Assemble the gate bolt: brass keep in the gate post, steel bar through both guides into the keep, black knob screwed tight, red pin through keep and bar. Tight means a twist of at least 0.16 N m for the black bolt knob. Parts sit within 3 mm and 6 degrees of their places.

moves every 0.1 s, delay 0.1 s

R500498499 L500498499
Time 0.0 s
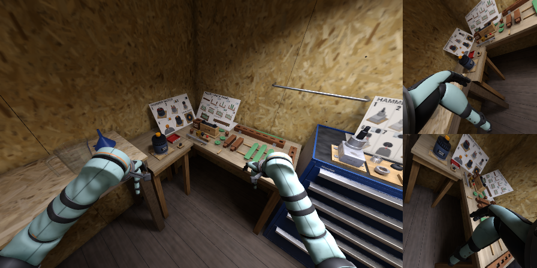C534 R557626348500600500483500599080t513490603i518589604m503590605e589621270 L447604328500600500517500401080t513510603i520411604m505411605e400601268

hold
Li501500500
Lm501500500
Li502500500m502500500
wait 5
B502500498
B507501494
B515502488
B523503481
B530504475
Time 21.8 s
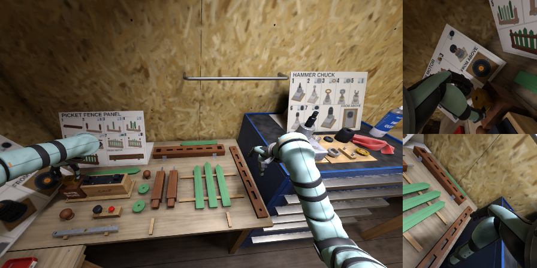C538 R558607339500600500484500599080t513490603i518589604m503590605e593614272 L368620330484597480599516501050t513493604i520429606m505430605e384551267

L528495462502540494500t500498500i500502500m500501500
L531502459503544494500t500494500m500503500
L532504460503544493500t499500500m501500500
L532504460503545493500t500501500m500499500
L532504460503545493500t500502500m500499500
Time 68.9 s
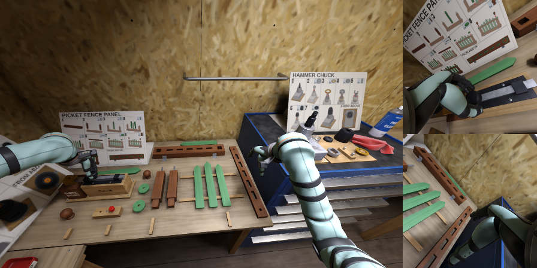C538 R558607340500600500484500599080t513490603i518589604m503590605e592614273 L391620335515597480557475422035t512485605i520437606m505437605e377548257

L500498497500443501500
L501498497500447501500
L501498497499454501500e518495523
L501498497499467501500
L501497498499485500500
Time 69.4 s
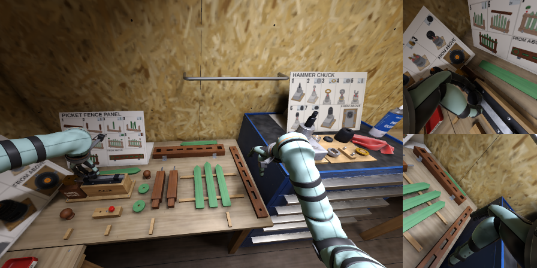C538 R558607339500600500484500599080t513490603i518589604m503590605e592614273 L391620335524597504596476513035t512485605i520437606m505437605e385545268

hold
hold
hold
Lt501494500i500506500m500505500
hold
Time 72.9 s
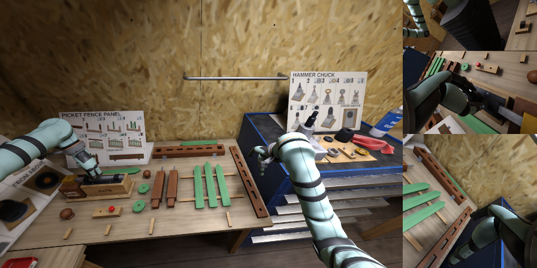C538 R558607339500600500484500599080t513490603i518589604m503590605e592614273 L391620334481597514419476553022t514480605i521445606m506445605e389563272

L499499498500553502500
L498498498500553502500
L498498498500550502500
L499498499500543501500
L499498500500530501500
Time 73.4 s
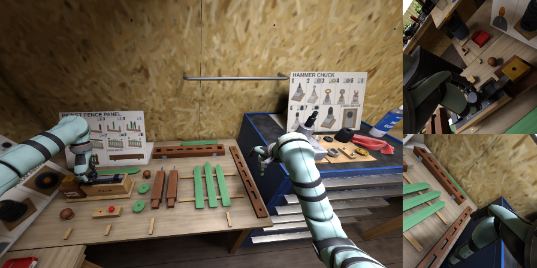C538 R558607339500600500484500599080t513490603i518589604m503590605e592614273 L391620334498597524488476596022t514479604i521445606m506445605e392564275

L500498500500514501500
L500498499500504501500
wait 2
Lt498492498i499505499m500503499
Lt500501500i500501500m500501500
Li500499500m500499500
L500498499501498500500t500501500i500498500m500498500
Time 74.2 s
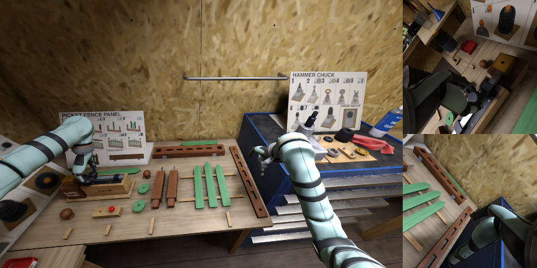C538 R558607339500600500484500599080t513490603i518589604m503590605e592614273 L391620334502597524507476597024t516481604i520444606m505445605e392565274

L501499500501488500500t500502500i500498500m500497500
L501499499500477500500t500503500i500497500m500497500
L502498499500467500500t499505500i500493499m500494500
L502498499500458501500t498502500i500494499
L502498499500455500500t497501500i500497499
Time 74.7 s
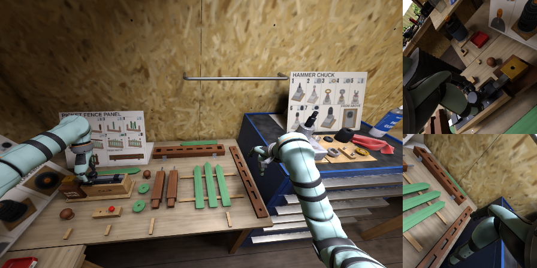C538 R558607339500600500484500599080t513490603i518589604m503590605e592614273 L391620334492597523468476592033t516484604i520438606m505439605e393564275

L502498500500455500500
L502498500500455500500
L501498500501456500500
L501499500501461500500e488496488
L501499500500468499500
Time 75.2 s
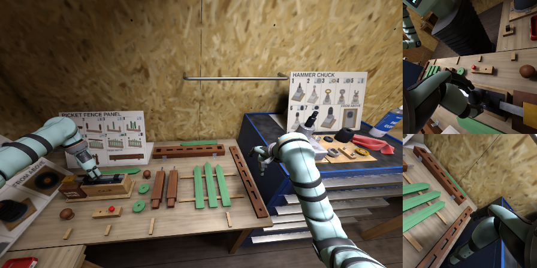C538 R558607339500600500484500599080t513490603i518589604m503590605e593614273 L392620334477597509410475536036t513485604i520436605m505437605e387563270

L500498499500481499500
Li500501500
hold
hold
Lt500495500i500504500m500505500
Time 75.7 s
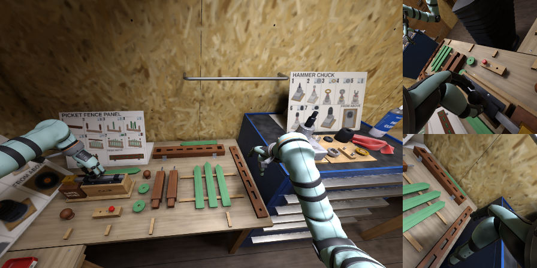C538 R558607339500600500484500599080t513490603i518589604m503590605e592614273 L391620335476597503404476514035t513485604i520437605m505437605e385562268

hold
Lt500495500i500504500m500505500
Lt500496500i500504500m500505500
Lt500501500i500504500m500505500
Li500504500m500505500
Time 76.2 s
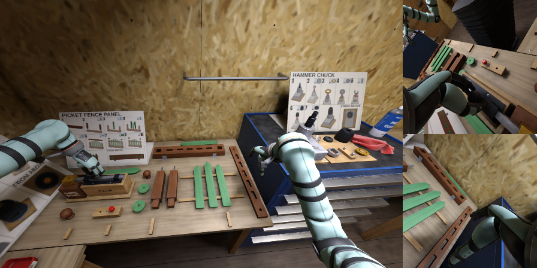C538 R558607339500600500484500599080t513490603i518589604m503590605e593614273 L391620335476597503404476515025t513481605i520443605m505443606e385562268

Lt500498499i500499500m500501499
Lt500488497i499502499m500504498
Lt501479494i498506498m500508496
Lt502474492i498511497m499511495
L502498499500502500500t502476492
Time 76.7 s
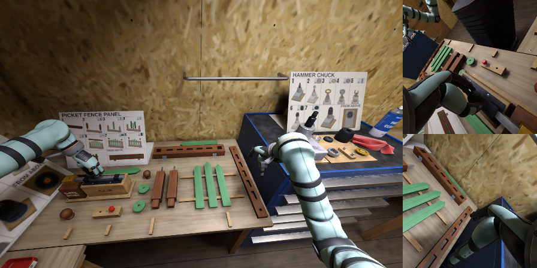C538 R558607339500600500484500599080t513490603i518589604m503590605e593614273 L391620334476597503404476515022t513479604i520444605m505444605e386562268

L502498498501506500500
L501498498501511501500t501484495i499507498m500508497
L500498499500514501500t500484496m500507498
L500498499500516500500t499482495i499509498m500508497
L501498498500517500500t498480493i499511497m500510496
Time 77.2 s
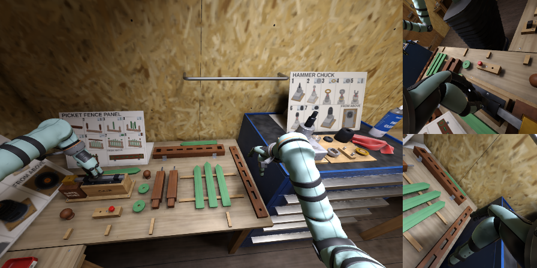C538 R558607339500600500484500599080t513490603i518589604m503590605e592614273 L391620334478597509409476534022t515478604i519443605m504445605e387563270

L501498498500517500500t498478492i499512497m500511496
L500498498500517501500m501510496
L500498497500515501500t496478492
L500498497500513500500t494479492
L500498498500510500500
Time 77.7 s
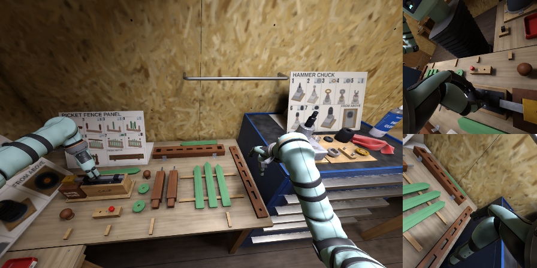C538 R558607339500600500484500599080t513490603i518589604m503590605e592614273 L391620334481597515423476559021t518477604i520443605m505445605e390563272

L500498498500505501500
Lt492479492
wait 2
Lt495489497i500506498m500505498
Lt501500500i500501500m500501500
Lt500501500i500499500m500499500
Lt500501500i500498500m500498500
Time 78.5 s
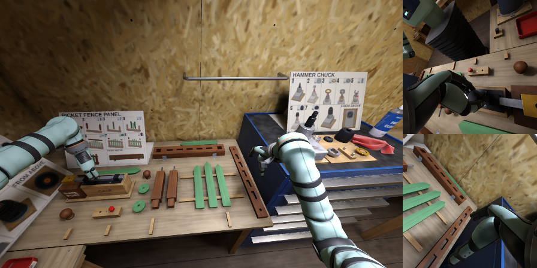C538 R558607339500600500484500599080t513490603i518589604m503590605e592614273 L391620334481597515425476562023t518479604i520442605m504445605e390563273

Lt499501500i500498500m500497500
Lt499502500i500497500m500497500
Lt497509500i500492500m500490500
Lt496510500i500491500m501489500
Lt496508500
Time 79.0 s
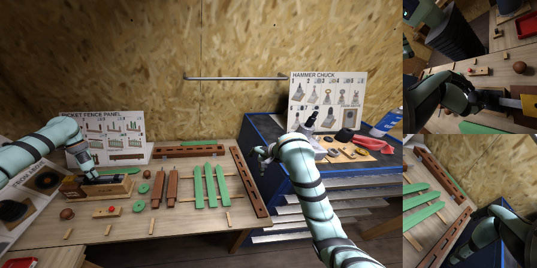C538 R558607339500600500484500599080t513490603i518589604m503590605e593614273 L391620334481597516425476562035t517485604i520436605m505437605e390563273

Li500497500
Lt498500500i500501500m501500500
L501493499t499502500i500498500m500498500
L501484499
L504479495501490499500
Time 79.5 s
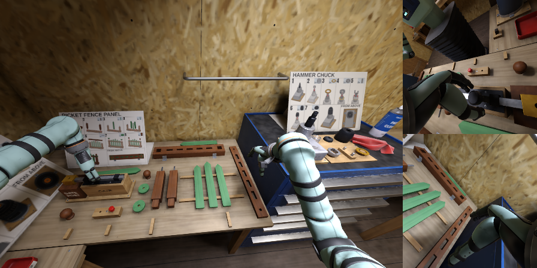C538 R558607339500600500484500599080t513490603i518589604m503590605e593614273 L392618334481597516425476562047t513491604i520431605m506431605e390562273

L508478490502476497500
L512485486502466495500
L514494484502461494500e475493468
L514500483502458494500
L514502484503457494500
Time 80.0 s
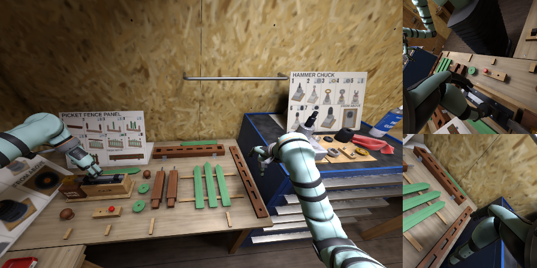C538 R558607339500600500484500599080t513490603i518589604m503590605e593614273 L396611329480598510405478521049t513492604i520430605m505430605e380557261

L515502484503457494500
L515502483503457494500
L514502483503458494500
L514503484503458494500
L514505484503457494500
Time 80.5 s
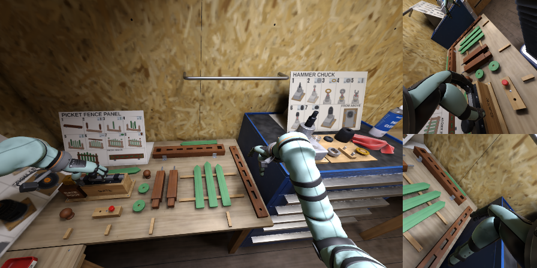C538 R558607339500600500484500599080t513490603i518589604m503590605e593614273 L405613320486599500423489437049t513492604i520430605m505430605e369550238

L515506483503458494500
L516511482503458494500
L515517483503458495500
L512523488504465496500
L509530492503475497500
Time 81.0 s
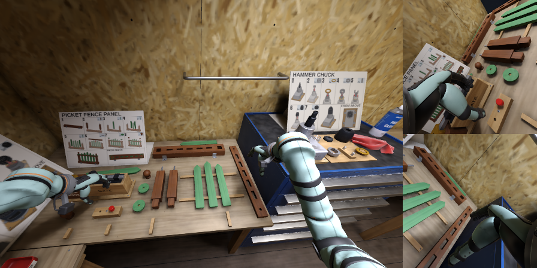C538 R558607340500600500484500599080t513490603i518589604m503590605e592614273 L412619312496600498483497402049t513492604i520430605m505430605e368550233

L505529495502485498500
L501521497501494499500
L500512498
hold
hold
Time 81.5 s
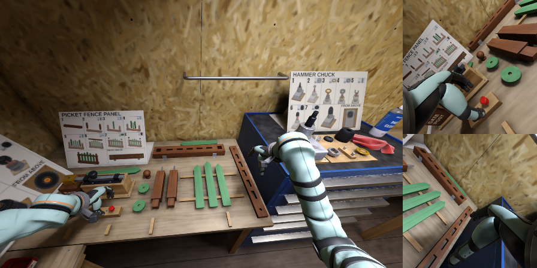C538 R558607339500600500484500599080t513490603i518589604m503590605e593614273 L415632310500600500508500400049t513492604i520430605m505430605e369561235

hold
hold
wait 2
L501504500t500495500i500504500m500504500
L501510500t500494500i500505500m500505500
L501514500i500505500m500505500
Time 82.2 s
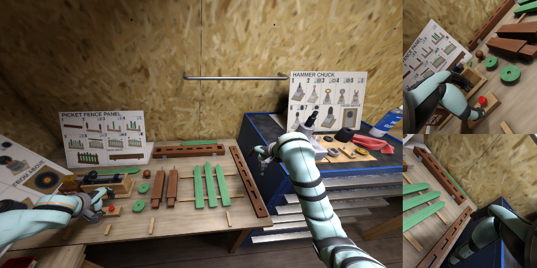C538 R558607340500600500484500599080t513490603i518589604m503590605e593614273 L415634310500600500508500400046t513490604i520432605m505431605e369562236

L501514500t500495500i500505500m500505500
L501512499i500505500m500505500
L500508499t500496500i500505500m500505500
L500504499t499496500i500505500m500505500
Lt499496500i500505500m500505500e501499503
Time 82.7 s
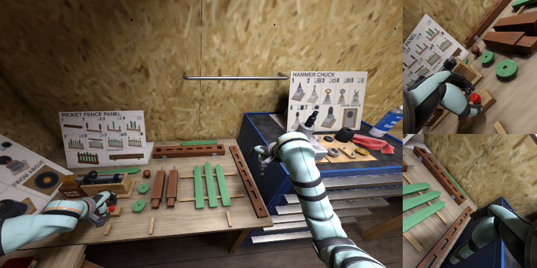C538 R558607339500600500484500599080t513490603i518589604m503590605e593614273 L415641310500600500508500400030t513483604i520440605m505440605e370567236

Lt500496500i500505500m500505500
Lt500496500i500505500m500505500
L501498499t500496500i500505500m500505500
Lt500496500i500505500m500505500
Lt500495500i500505500m500505500
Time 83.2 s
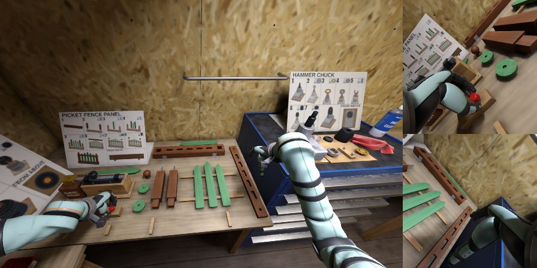C538 R558607340500600500484500599080t513490603i518589604m503590605e592614273 L415641310500600500508500400018t513478605i520447605m505447605e370566237

Lt500495500i500505500m500505500
Lt500497500i500505500m500505500
Lt500496499i500502499m500502499
Lt501491497i499503498m500503498
Lt501486496i499504498m500505497
